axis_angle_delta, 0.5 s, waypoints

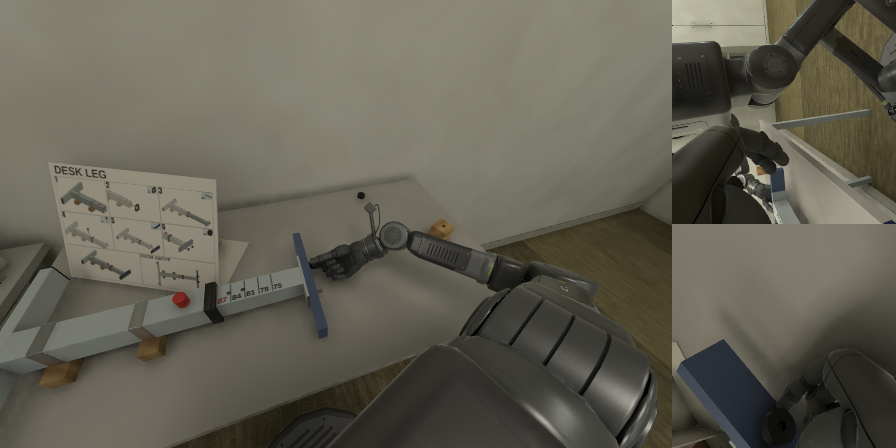R 406 -248 59, 33 94 0, 30 -11 -95, 19, tips 14 24 124, 17 72 125, 6 44 69, -10 42 62, -21 41 56. L 215 391 174, 49 -57 -66, 77 64 1, 81, tips 15 2 124, 23 -94 125, 6 -95 125, -10 -41 66, -22 -40 59. Base. Head -37 42. Camera 78 -50 579, 56 -45 -70, -61 -79 3

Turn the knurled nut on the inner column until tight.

right position: 0.0 0.0 0.0; gripper: 0.0; thumb: -1.1 1.6 -0.1; index: 1.1 -1.6 -0.1; middle: 0.0 0.0 0.0; little: 0.0 0.0 0.0
left position: 0.0 0.0 0.0; rotation: -0.41 0.91 -0.11 0.1; gripper: 8.2; thumb: 0.0 0.1 0.0; index: 0.0 -0.1 0.0; middle: 0.0 -0.1 0.0; ring: 0.0 0.0 0.0; little: 0.0 0.0 -0.1
base: 0.0 0.0 0.0
